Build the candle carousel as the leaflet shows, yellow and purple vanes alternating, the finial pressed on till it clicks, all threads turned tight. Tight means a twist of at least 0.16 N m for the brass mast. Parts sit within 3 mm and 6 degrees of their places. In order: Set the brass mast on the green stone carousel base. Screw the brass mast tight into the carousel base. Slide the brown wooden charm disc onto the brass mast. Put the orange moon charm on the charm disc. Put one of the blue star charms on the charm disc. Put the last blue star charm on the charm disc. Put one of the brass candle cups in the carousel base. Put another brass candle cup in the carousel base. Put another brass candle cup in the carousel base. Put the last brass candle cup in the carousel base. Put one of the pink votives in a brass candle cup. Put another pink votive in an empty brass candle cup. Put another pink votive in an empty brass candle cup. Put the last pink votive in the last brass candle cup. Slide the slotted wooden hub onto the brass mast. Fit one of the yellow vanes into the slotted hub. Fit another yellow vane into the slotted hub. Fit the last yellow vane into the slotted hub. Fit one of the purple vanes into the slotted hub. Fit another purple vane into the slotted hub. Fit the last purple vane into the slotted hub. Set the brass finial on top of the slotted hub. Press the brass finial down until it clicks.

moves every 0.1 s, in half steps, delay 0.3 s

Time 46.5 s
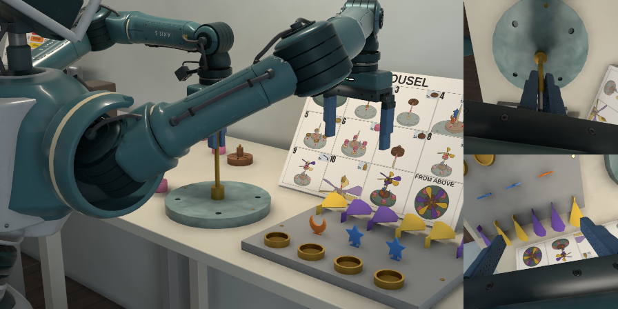C517 R557583533500600499432501573110e529533464 L493594570501600500578500562010e427537609

L500502500500538500500
L500500500500496500500
hold
hold
hold
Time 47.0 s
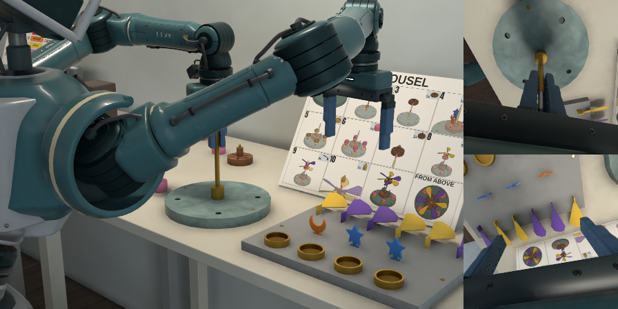C517 R557582533500600499432501573110e529533464 L493594570501600500595500531010e428538609

hold
L500500500500498500532
hold
hold
hold
hold
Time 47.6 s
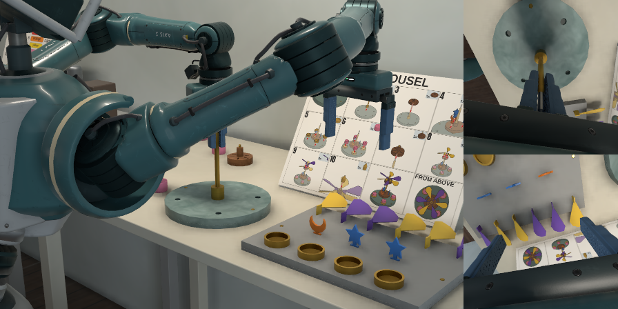C517 R557583533500600499432501573110e529533464 L493594570501600499592500540013e428538609

hold
L500500500503502501500
L501500502519518506500
L501500504539538512500
L502504503558554511500
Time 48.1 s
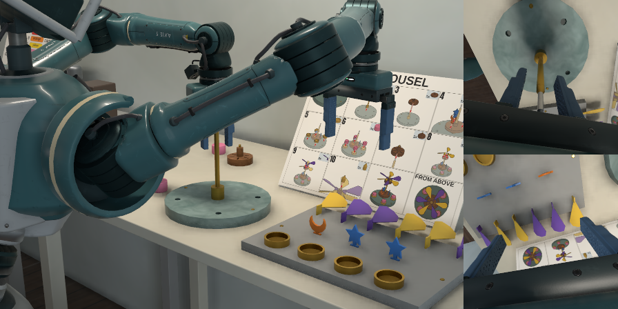C517 R557583533500600499432501573110e529533464 L493594570500600500592500540042e428538609

L502508503569562509500
L502512503564558502500
L504520502555550496500
L501538502534530496500
L500558500
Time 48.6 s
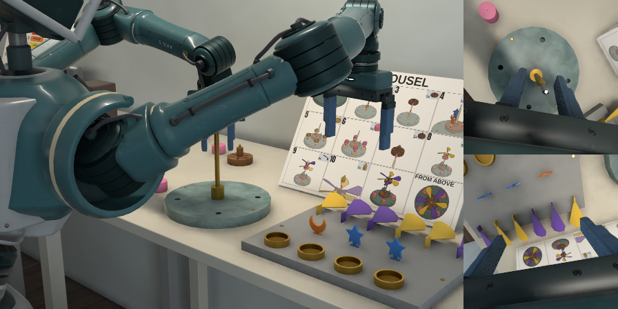C517 R557583533500600499432501573110e529533464 L493596571502590544600499498042e436532597

L500570500500502500500
L502572499
L500562500
L500552500
L500536500
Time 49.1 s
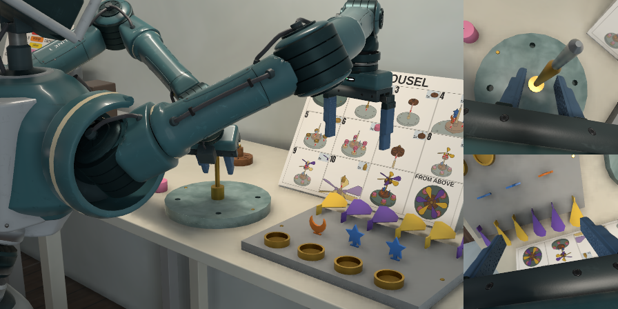C517 R557583533500600499432501573110e529533464 L493610572513579560598500479042e441534591

L500522500500500500460
L500510500500500500460
L500504500500500500461
hold
hold
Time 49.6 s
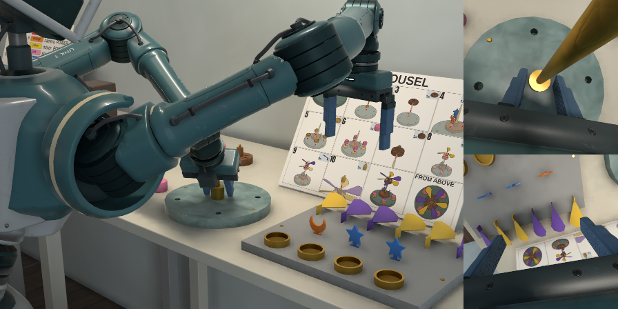C517 R557583533500600499432501573110e529533464 L493620572513579560598500479034e445540590

hold
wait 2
L504500499499508498500
L506500498499516498500
L506500498500524500500
L506500498500530500500
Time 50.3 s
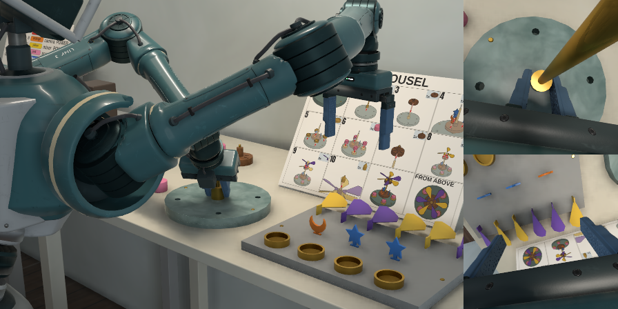C517 R557582533500600499432501573110e529533464 L493620572513579560598500479027e445540590

L506500498499534498500
L506500498500534500500
L506500498500530500500
L506500498500522500500
L506500498500514500500
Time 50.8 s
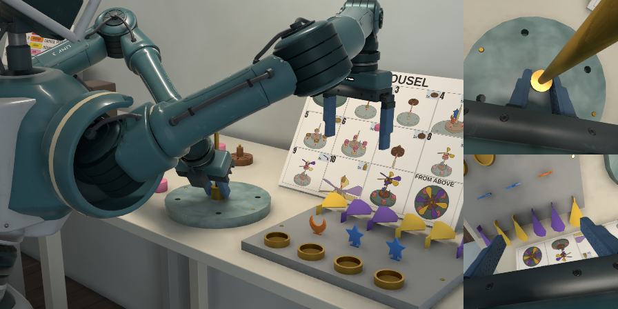C517 R557582533500600499432501573110e529533464 L493620572527579555590500457027e442538594

hold
hold
L500500500500500500500
hold
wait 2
L502500499500500500513
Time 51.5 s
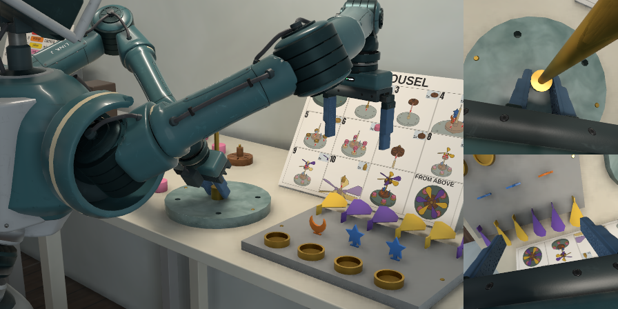C517 R557583533500600499432501573110e529533464 L493620572533579552584500446027e439537596

hold
hold
hold
hold
hold
L493484490
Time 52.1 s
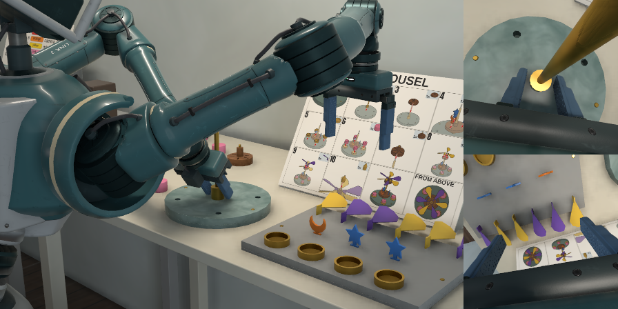C517 R557583533500600499432501573110e529533464 L493620572533579552584500446040e439537596

L485464478
L474446469500498500500
L465436473500496500497
L452442504500496500500
L439456542500494500500
L431474576500494500500
